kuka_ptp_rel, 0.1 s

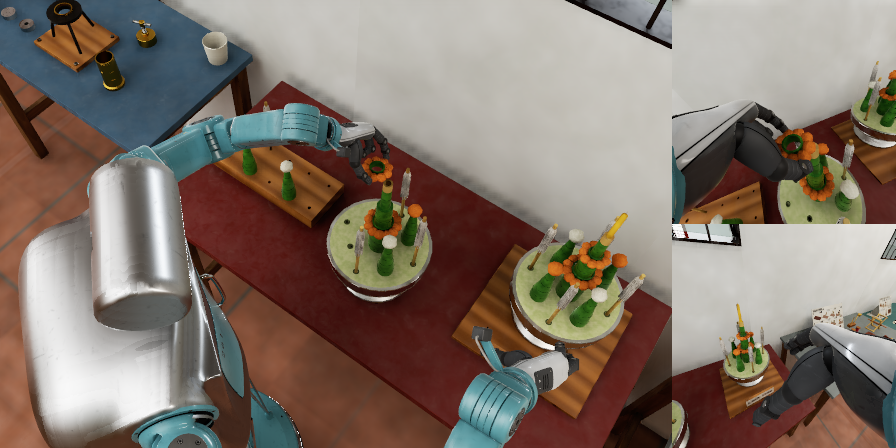R joints 78 52 -49 98 -112 74 -112, 573 -236 552, 17 55 -82, 96 -29 0, 96, tips 15 -12 123, 21 106 124, 4 106 125. L joints 42 41 -23 122 32 -98 80, 510 254 436, 27 -37 -89, -81 -59 0, 36, tips 27 -12 124, 21 -85 126, 5 -40 64. Torso joints 439. Camera 165 -466 1533, 18 48 -86, 94 -33 1

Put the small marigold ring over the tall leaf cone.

L: PTP_REL {A1 0.85, A2 -1.15, A3 -1.37, A4 -0.72, A5 -1.40, A6 -0.19, A7 0.09}
L: GRIP(20.9)
